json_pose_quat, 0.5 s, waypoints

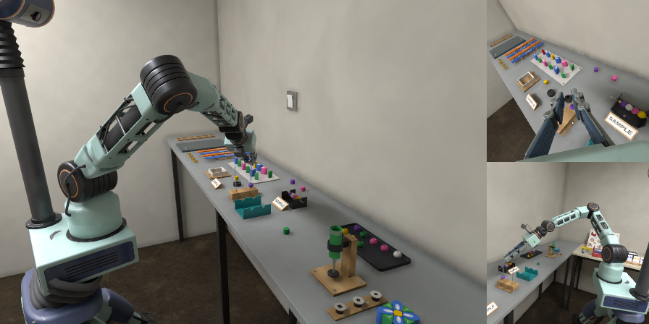R 606 74 165, 60 48 -64, 63 -78 1, 19. Base. Camera -106 -868 516, 56 77 -30, 80 -59 -3
{"arm": {"position": [0.606, 0.074, 0.165], "rotation": [0.137, -0.853, -0.305, -0.402], "gripper": 0.019}, "base": [0.000, 0.000, 0.000]}

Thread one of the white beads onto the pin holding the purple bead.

{"arm": {"position": [0.619, 0.086, 0.155], "rotation": [0.136, -0.853, -0.303, -0.403], "gripper": 0.013}}
